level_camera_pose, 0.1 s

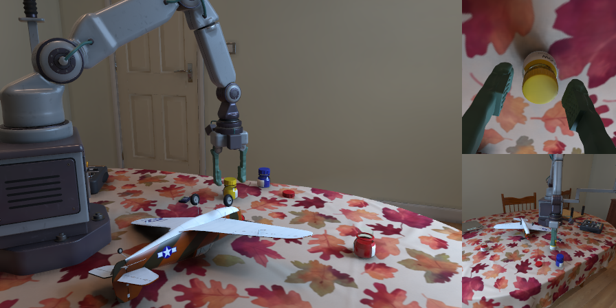R -4 297 921, 1 100 1, 93 -1 36, 49. Camera 1115, 0 25 97, 100 0 0
R499574480501600501593499536049

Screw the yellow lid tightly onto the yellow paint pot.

R499574480501600501593499536052
